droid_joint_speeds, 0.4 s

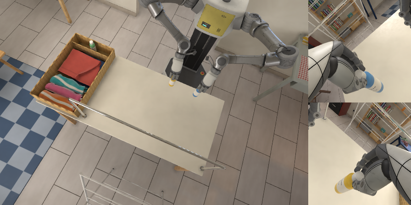R joints 106 59 -106 127 55 -59 97, 618 -98 1107, 0 -1 -100, 99 14 0, 20, tips 16 34 134, 25 69 135, 6 71 135, -11 66 131. L joints 102 59 -102 127 55 -62 96, 619 96 1108, 0 -1 -100, -99 14 -1, 19, tips 16 -33 134, 25 -66 135, 7 -71 135, -11 -64 132. Torso joints 773. Base. Camera 1287 -88 2218, -35 -5 -93, -40 91 10

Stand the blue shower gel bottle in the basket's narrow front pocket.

[0.00, 0.00, 0.00, 0.00, 0.00, 0.00, 0.00, 0.95, 0.000, 0.000, 0.000, 0.000, 0.000, 0.000, 0.000, 0.000, 0.000, 0.000, 0.000, 0.000, 0.00, 0.00, 0.00, 0.00, 0.00, 0.00, 0.00, 0.96, 0.000, 0.000, 0.000, 0.000, 0.000, 0.000, 0.000, 0.000, 0.000, 0.000, 0.000, 0.000, 0.000, -0.021, -0.249, 0.004]
